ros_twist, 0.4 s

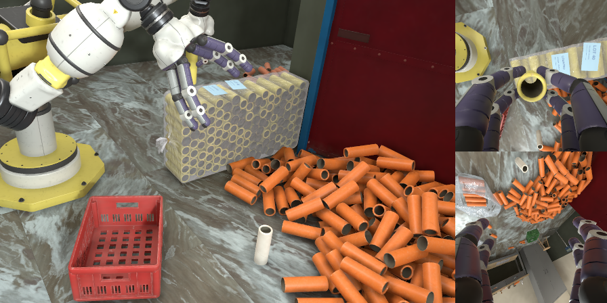R 1072 -59 772, 58 35 -73, -3 91 41, 202, tips 29 -117 235, 29 116 235, -29 116 235, -29 -116 235. L 553 494 632, -25 17 -95, 57 82 0, 24, tips 30 25 234, 29 -25 234, -29 -26 234, -29 26 234. Camera 1622 -927 1186, -44 75 -50, 84 54 8

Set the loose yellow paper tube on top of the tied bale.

right_twist: {linear: {x: 0.000, y: 0.002, z: 0.000}, angular: {x: 0.00, y: 0.00, z: 0.00}}
right_gripper: {position: 0.202}
right_thumb: {thumb_x: 0.000, thumb_y: 0.000, thumb_z: 0.000}
right_index: {index_x: 0.000, index_y: 0.000, index_z: 0.000}
right_middle: {middle_x: 0.000, middle_y: 0.000, middle_z: 0.000}
right_ring: {ring_x: 0.000, ring_y: 0.000, ring_z: 0.000}
left_twist: {linear: {x: -0.005, y: 0.013, z: -0.133}, angular: {x: 0.00, y: 0.00, z: 0.00}}
left_gripper: {position: 0.010}
left_thumb: {thumb_x: 0.000, thumb_y: 0.000, thumb_z: 0.000}
left_index: {index_x: 0.000, index_y: 0.000, index_z: 0.000}
left_middle: {middle_x: 0.000, middle_y: 0.000, middle_z: 0.000}
left_ring: {ring_x: 0.000, ring_y: 0.000, ring_z: 0.000}
